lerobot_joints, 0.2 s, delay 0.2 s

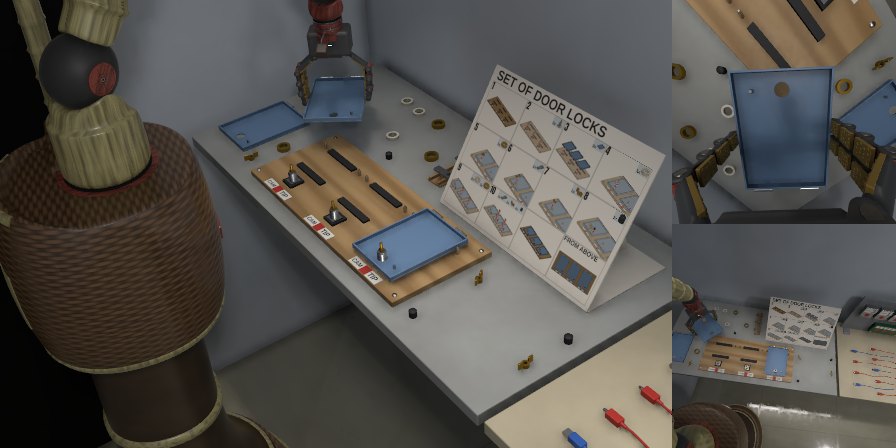R joints -33 35 31 80 0 33 -31, 554 336 911, 1 0 -100, -90 43 -1, 129. Torso joints 349. Base. Camera 86 -1443 1959, 19 77 -61, 95 -31 -10
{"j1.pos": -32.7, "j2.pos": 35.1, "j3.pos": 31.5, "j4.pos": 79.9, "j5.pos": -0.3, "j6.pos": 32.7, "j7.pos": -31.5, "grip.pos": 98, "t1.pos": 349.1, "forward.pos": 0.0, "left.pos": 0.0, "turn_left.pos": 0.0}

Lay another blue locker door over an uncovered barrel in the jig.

{"j1.pos": -28.4, "j2.pos": 25.5, "j3.pos": 37.1, "j4.pos": 92.2, "j5.pos": -0.3, "j6.pos": 24.9, "j7.pos": -2.6, "grip.pos": 85, "t1.pos": 349.2, "forward.pos": 0.0, "left.pos": 0.0, "turn_left.pos": 0.0}
